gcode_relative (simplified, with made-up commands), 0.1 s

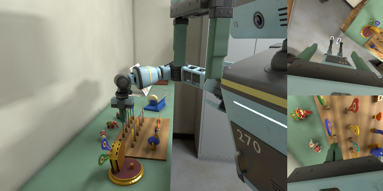R 430 -563 113, 0 1 -100, -94 35 0, 3. L 365 94 486, 0 0 -100, 0 -100 0, 110. Base. Camera 503 379 525, -18 -94 -28, -98 20 -1

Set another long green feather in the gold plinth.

T1 G91 G1 X0.2 Y0.5 Z12.4 A0.0 B0.0 C0.0 S0.0
